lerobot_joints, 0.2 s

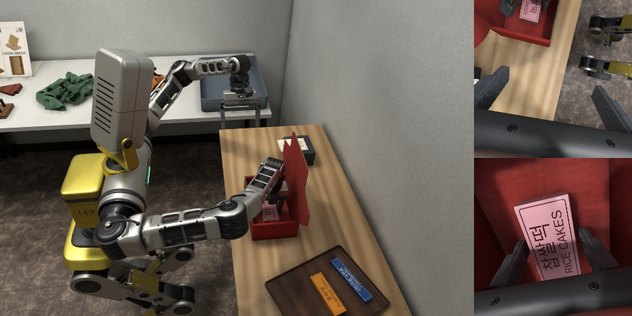R joints 98 4 -108 66 -75 78 -31, 507 11 24, 0 0 -100, 100 0 0, 67. L joints 120 53 -90 93 -55 98 -41, 420 205 267, 0 -34 -94, -100 -1 0, 110. Torso joints 237. Base. Camera 297 -763 993, 8 74 -67, 99 -11 1
{"right_j1.pos": 98.3, "right_j2.pos": 3.7, "right_j3.pos": -107.7, "right_j4.pos": 65.8, "right_j5.pos": -75.2, "right_j6.pos": 78.0, "right_j7.pos": -30.6, "right_grip.pos": 61, "left_j1.pos": 119.8, "left_j2.pos": 52.9, "left_j3.pos": -89.8, "left_j4.pos": 93.5, "left_j5.pos": -55.4, "left_j6.pos": 97.9, "left_j7.pos": -41.2, "left_grip.pos": 100, "t1.pos": 236.7, "forward.pos": 0.0, "left.pos": 0.0, "turn_left.pos": 0.0}

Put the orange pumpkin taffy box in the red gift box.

{"right_j1.pos": 100.1, "right_j2.pos": 4.3, "right_j3.pos": -106.6, "right_j4.pos": 66.4, "right_j5.pos": -74.2, "right_j6.pos": 79.8, "right_j7.pos": -30.7, "right_grip.pos": 61, "left_j1.pos": 119.8, "left_j2.pos": 52.9, "left_j3.pos": -89.8, "left_j4.pos": 93.5, "left_j5.pos": -55.4, "left_j6.pos": 97.9, "left_j7.pos": -41.2, "left_grip.pos": 100, "t1.pos": 236.7, "forward.pos": 0.0, "left.pos": 0.0, "turn_left.pos": 0.0}
